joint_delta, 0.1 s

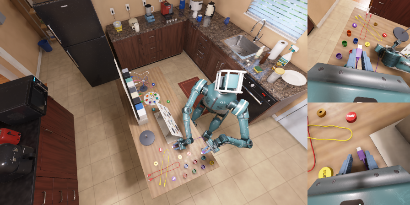R joints 81 -7 -118 41 59 -71 105, 658 -74 16, 51 -44 -74, -65 -76 0, 39. L joints 56 40 -38 110 49 -81 27, 575 172 237, 69 -27 -67, -36 -93 1, 17. Torso joints 389. Base. Camera 1005 79 1508, -36 -40 -84, -66 75 -8

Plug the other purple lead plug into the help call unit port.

R500502500501500500500464 L500500500500500500500483 B500500500
